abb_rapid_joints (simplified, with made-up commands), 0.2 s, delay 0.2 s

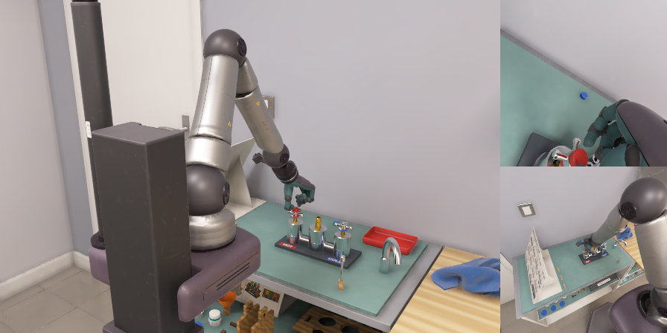R joints -24 40 -18 112 30 -5 -7, 562 60 136, 0 0 -100, 99 -17 0, 11, tips 17 28 106, 17 65 108, 6 43 74, -10 40 66, -21 39 59. Torso joints 737. Base. Camera -608 -609 724, 77 56 -32, 58 -81 -1
MoveAbsJ [-24.1,39.7,-18.0,111.6,30.1,-4.9,-7.3], v10, fine, tool0;
g_MoveTo 11.1;
Set_thumb [17.0,27.9,106.4];
Set_index [17.4,64.8,108.1];
Set_middle [6.3,43.2,73.7];
Set_ring [-10.2,40.3,65.6];
Set_little [-21.5,39.1,59.5];
Set_torso [736.6];
Set_base [0.0,0.0,0.0];

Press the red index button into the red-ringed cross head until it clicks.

MoveAbsJ [-24.8,39.1,-18.8,111.7,30.3,-4.2,-7.4], v20, fine, tool0;
g_MoveTo 4.0;
Set_thumb [18.1,31.8,106.5];
Set_index [18.8,57.3,108.2];
Set_middle [6.3,43.4,73.5];
Set_ring [-10.2,40.0,66.1];
Set_little [-21.1,39.1,60.0];
